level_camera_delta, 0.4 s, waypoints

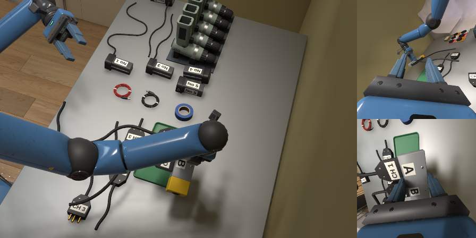R 117 1119 706, -17 92 35, 96 23 -17, 56. L -217 967 943, 54 1 -84, -56 75 -35, 50. Camera 1273, 6 80 59, 100 -8 0

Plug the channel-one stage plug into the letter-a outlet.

R549543448465503484490 L499500500
